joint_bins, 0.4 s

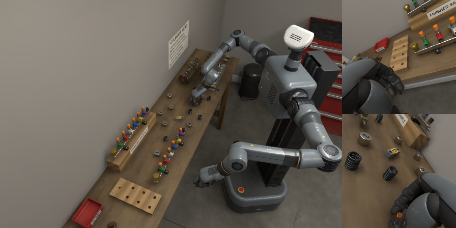R joints 34 85 -52 120 -126 44 -137, 476 -213 16, 0 1 -100, 97 25 0, 5, tips 17 35 123, 24 54 124, 6 59 125, -13 40 62. L joints 4 93 -5 108 81 -52 19, 560 464 162, 0 0 -100, -100 7 0, 41, tips 17 -18 124, 26 -75 124, 6 -76 125, -13 -40 67. Torso joints 663. Base. Camera 770 1046 1194, -6 -71 -71, -100 9 0

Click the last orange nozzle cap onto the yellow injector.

138 137 135 136 146 138 124 0 128 127 129 128 128 129 128 128 128 128 128 126 126 129 130 128 129 129 128 109 128 128 128 128 128 128 128 128 128 128 128 128 128 128 128 128
